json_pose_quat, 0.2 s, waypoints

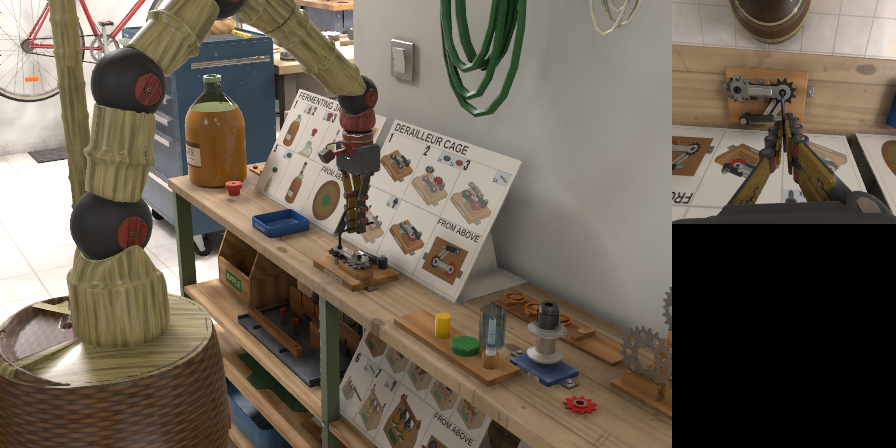R 511 331 91, 1 -1 -100, -45 89 -1, 3. Base. Camera 155 -1301 708, 17 92 -35, 98 -19 -1
{"arm": {"position": [0.511, 0.331, 0.091], "rotation": [0.002, -0.230, 0.973, -0.004], "gripper": 0.003}, "base": [0.000, 0.000, 0.000]}

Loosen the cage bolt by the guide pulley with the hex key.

{"arm": {"position": [0.496, 0.348, 0.090], "rotation": [-0.001, -0.427, 0.904, -0.001], "gripper": 0.000}}
